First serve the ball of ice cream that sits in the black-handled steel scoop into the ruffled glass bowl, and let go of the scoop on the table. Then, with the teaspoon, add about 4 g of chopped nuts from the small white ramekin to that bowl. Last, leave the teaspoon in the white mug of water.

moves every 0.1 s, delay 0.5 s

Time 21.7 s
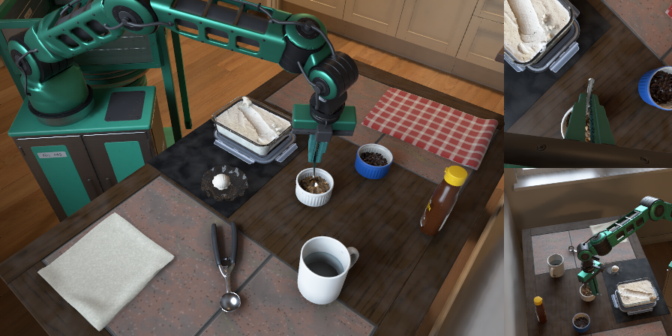C545 R537672425501598517600500493007e445576449

R500499506483500501500
R500497507484500501500e511506526
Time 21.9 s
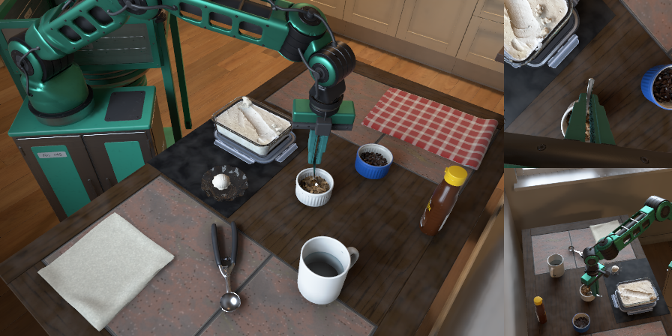C545 R537673425500600501600500493007e446572456

R500494509486500501500
R499493507489500501500
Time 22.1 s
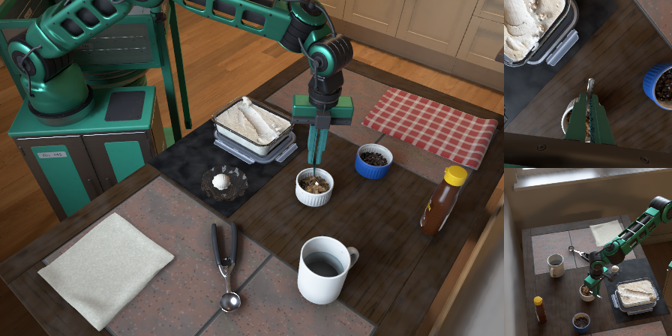C545 R537673426499600491600500493007e447570464

R500493506492500501500
R500496504
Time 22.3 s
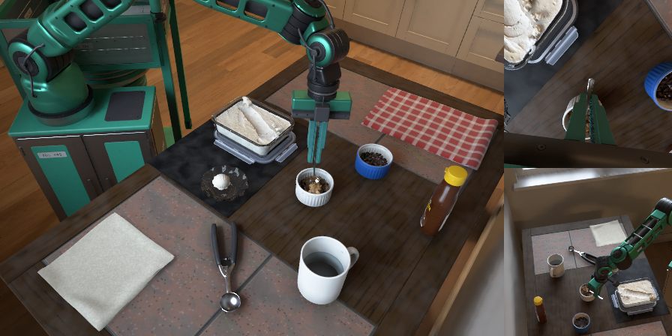C545 R537673427499598479600500493007e449568472

hold
hold
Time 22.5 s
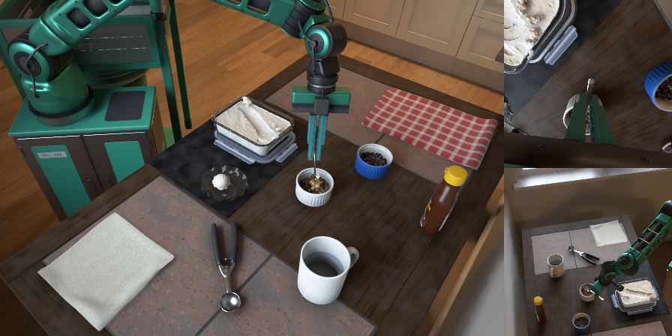C545 R537672429498595468600500493007e450568478

hold
hold
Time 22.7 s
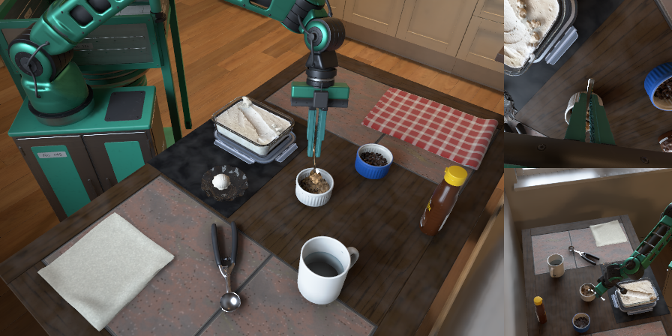C545 R537671429498593464600500493007e451568482

hold
R498498501499502500500
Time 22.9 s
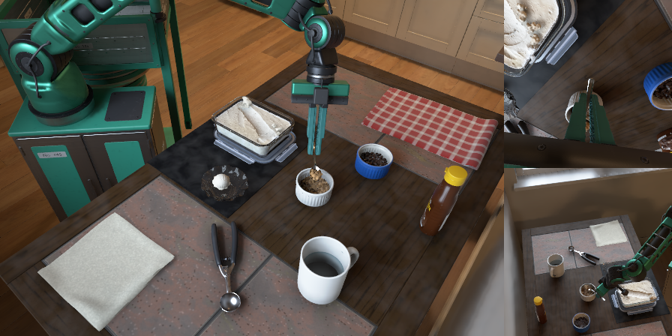C545 R537671430497593463600500493007e451568483

R494497502499504500500
R489495503500507500500
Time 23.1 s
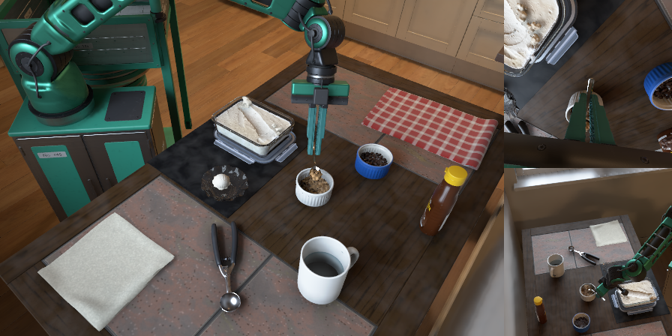C545 R537671430497593463600500493007e451569483

R484493502500510500500
R478491502500514500500
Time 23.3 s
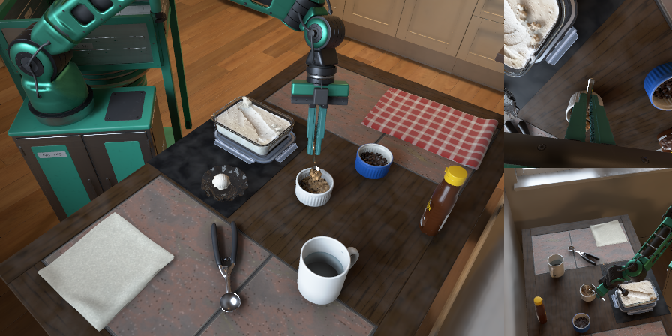C545 R537671430497593463600500493007e451569483

R473490502501517500500
R471492501501518501500
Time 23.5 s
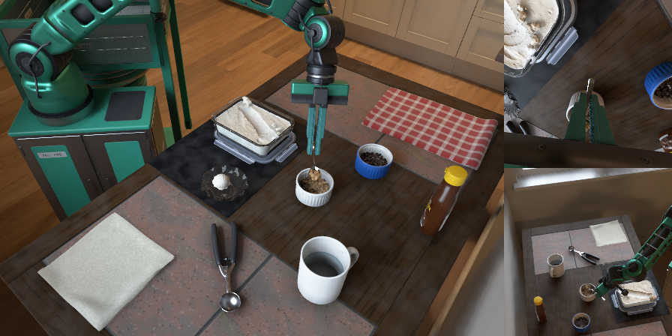C545 R536670430496593462600500491007e451568484

R469494500500519501500
R469496499500519500500
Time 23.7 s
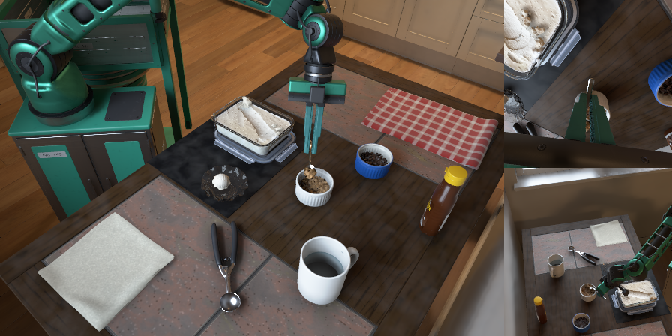C545 R531669430493593463598500481007e450567484

R468498498501519500500
R468501497501518500500
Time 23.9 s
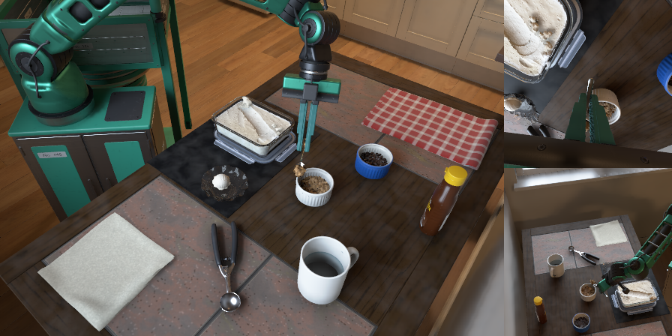C545 R526667430489593465595499469007e448564483

R469503496501518500500e492498473
R472503496502516499500e489497468
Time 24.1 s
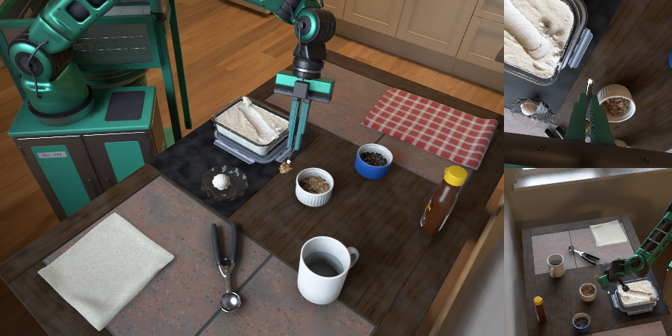C545 R519666430484593466590499456007e447563482

R476503496504514498500
R482502498506510495500
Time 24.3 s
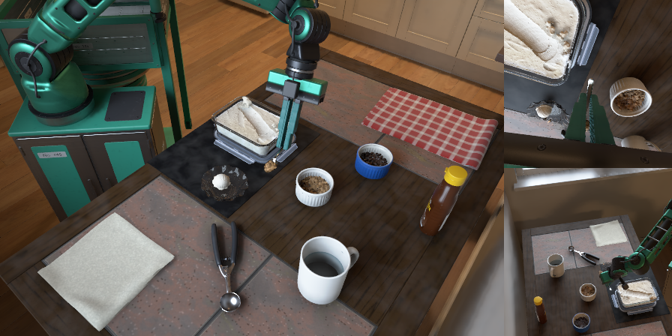C545 R513666430480593470583499444007e444560479

R488501498508506492500
R492496498510503489500
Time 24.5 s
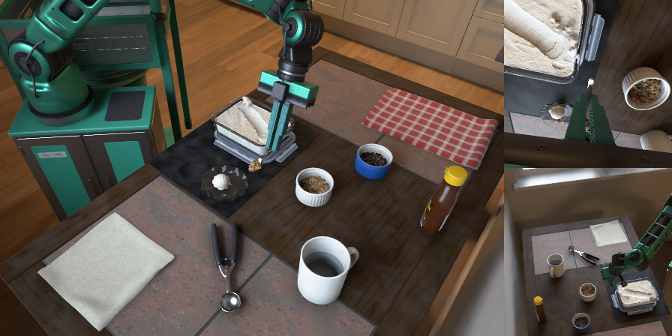C545 R506667429477594473575499434007e441558476

R496494499512501488500
R498491499513500487500
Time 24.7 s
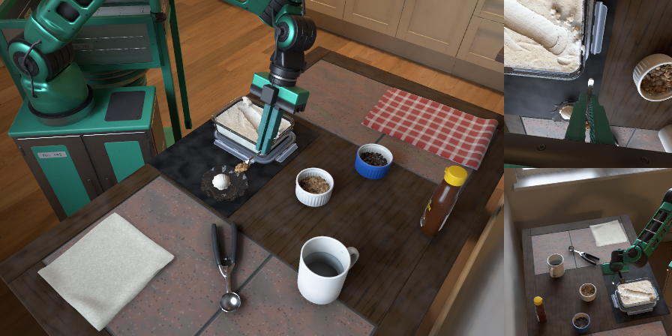C545 R502667428477594477570500429007e438556470

R497489499513500485500
R496487498514500484500
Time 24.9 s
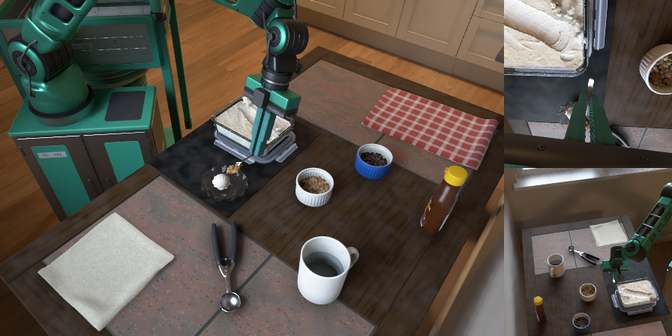C545 R499668427483597484566500425007e432553463

R496486497515500484500
R495486495515500484500
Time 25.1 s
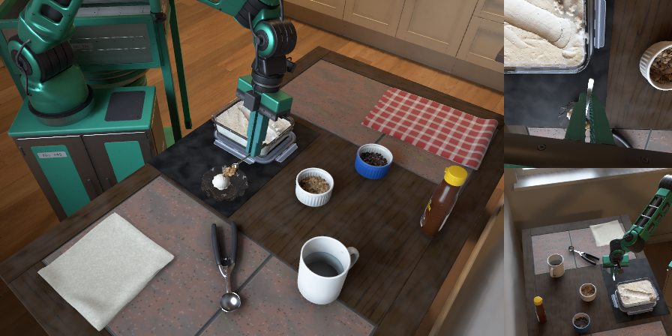C545 R499666427491599492566500425007e423549456

R494486495515499484500
R492486494516499483500
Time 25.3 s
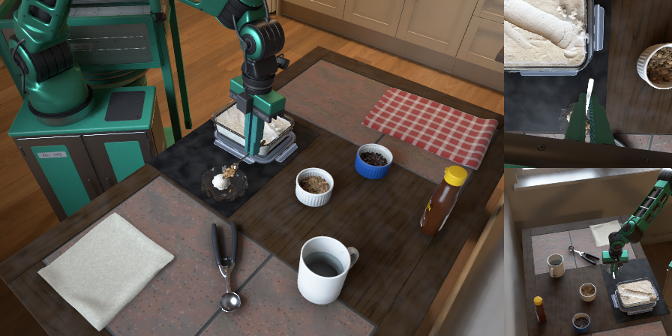C545 R498664426502600501566500425007e413546449

R491487492517500482500
R489486491518500481500e447529447
